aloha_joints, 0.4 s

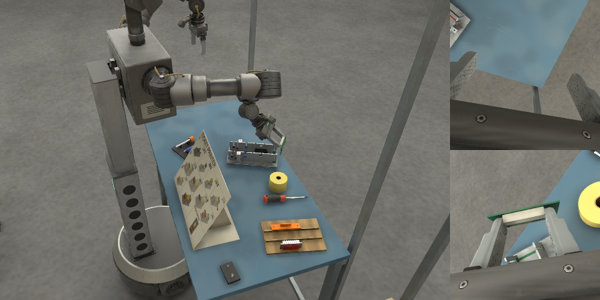R joints 96 25 -130 115 -81 -49 62, 558 -330 1042, 61 -37 -70, -71 -66 -26, 47. L joints 136 24 -96 130 -71 40 -160, 361 139 1332, 0 0 -100, 0 100 0, 110. Torso joints 899. Base. Camera -248 -1452 2124, 33 69 -64, 91 -42 0
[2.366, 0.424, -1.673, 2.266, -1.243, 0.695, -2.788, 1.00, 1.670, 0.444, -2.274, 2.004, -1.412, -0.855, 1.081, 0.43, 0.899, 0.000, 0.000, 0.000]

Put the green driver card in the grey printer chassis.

[2.367, 0.422, -1.672, 2.264, -1.243, 0.697, -2.787, 1.00, 1.606, 0.177, -2.355, 1.811, -1.329, -0.764, 0.803, 0.32, 0.899, 0.000, 0.000, 0.000]
